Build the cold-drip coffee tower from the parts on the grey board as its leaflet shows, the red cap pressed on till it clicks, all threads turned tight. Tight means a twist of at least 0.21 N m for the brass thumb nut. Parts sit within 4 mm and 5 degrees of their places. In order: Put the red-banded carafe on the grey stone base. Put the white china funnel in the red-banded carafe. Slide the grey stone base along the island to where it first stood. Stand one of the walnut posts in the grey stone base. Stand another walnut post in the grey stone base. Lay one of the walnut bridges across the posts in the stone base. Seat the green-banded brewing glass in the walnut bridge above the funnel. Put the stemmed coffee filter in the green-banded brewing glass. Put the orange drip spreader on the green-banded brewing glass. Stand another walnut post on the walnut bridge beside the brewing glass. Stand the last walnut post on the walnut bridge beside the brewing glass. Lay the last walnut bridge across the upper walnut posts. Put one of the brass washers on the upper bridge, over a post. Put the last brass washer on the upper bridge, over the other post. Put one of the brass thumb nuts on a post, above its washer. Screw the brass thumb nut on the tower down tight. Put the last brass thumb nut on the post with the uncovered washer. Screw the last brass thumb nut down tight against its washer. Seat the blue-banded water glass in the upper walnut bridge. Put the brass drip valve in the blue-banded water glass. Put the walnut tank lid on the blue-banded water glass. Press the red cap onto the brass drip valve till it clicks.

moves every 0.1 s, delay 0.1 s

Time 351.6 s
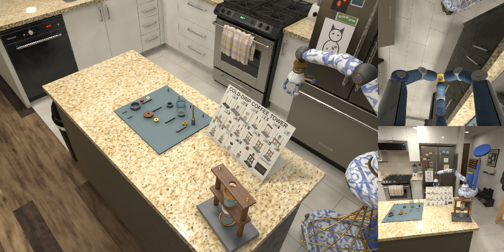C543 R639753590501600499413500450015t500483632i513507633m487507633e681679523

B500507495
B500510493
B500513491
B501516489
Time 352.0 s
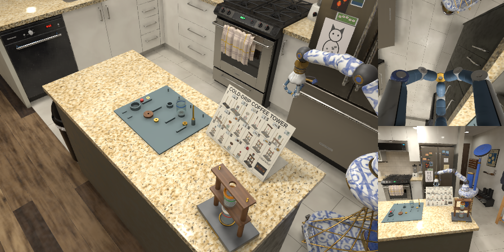C543 R640753590501600499413500451015t500483632i513507633m487507633e682679521

B501519487
B500522484
B500525482
B501528480
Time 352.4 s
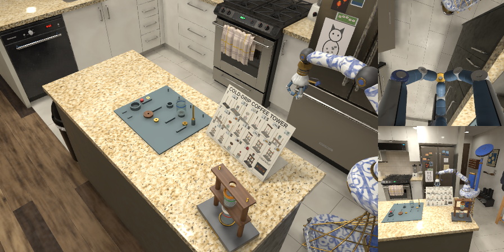C543 R644754585501600499411500455015t500483632i513507633m487507633e683679515

B501530479
B500533477
B500536475
B501538473
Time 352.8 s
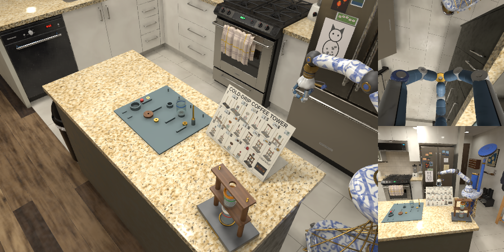C543 R650754578501600499408500460015t500483632i513507633m487507633e685679506

B502541471
B501543469
B501545468
B501547466
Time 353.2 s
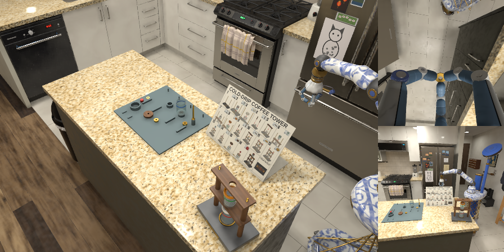C543 R658754568501600499405500468015t500483632i513507633m487507633e686679493

B502550465
B502552464
B502554462
B502555460
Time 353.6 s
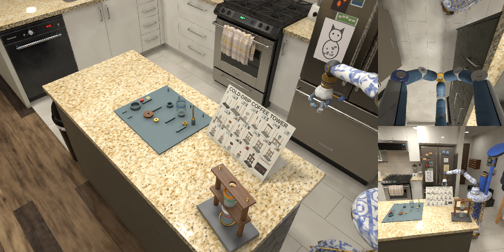C543 R666753555500600499402500478015t500483632i513507633m487507633e686679478

B502557460
B502559459
B502560457
B503561456
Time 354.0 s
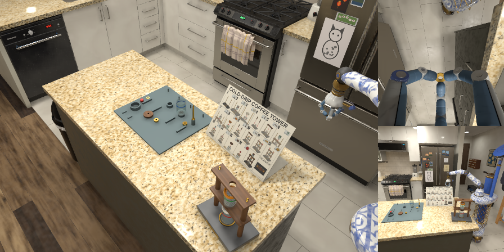C543 R673753539500600499401500490015t500483632i513507633m487507633e685679460

B503562456
B502564455
B502565454
Rt500502499m505498497 B503566454
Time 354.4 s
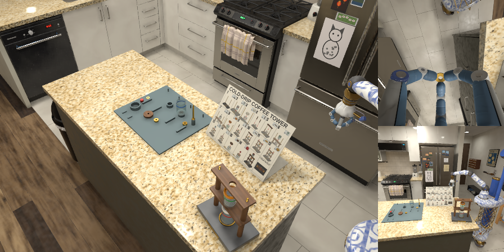C543 R680753521500600499400500503015t500483632i513507633m487507633e681679441

B503566453
B503567452
B503567452
B503568452
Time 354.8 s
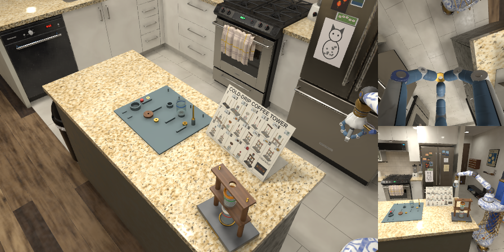C543 R684753500500600499401500516015t500483632i513507633m487507633e674679421

B503568452
B503568452
B503568452
B503567453
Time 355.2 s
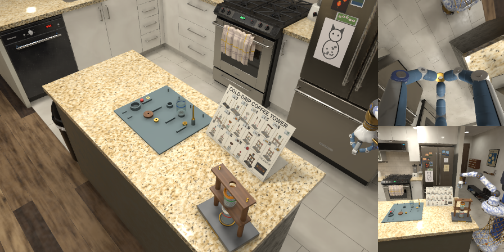C543 R685753479500600499405500530015t500483632i513507633m487507633e664679402

B503567453
B503566453
B503566453
B502565454
